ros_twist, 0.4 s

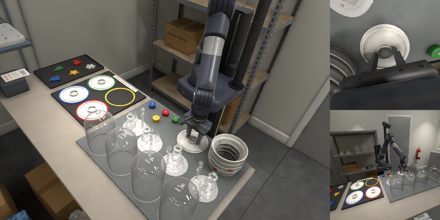R 417 230 27, 0 -1 -100, 1 -100 1, 44. Base. Camera 1031 569 763, -58 -49 -65, -69 72 8

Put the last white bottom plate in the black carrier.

twist: {linear: {x: 0.001, y: -0.002, z: 0.059}, angular: {x: 0.00, y: 0.00, z: 0.00}}
gripper: {position: 0.034}
cmd_vel: {linear: {x: 0.000, y: 0.000}, angular: {z: 0.000}}
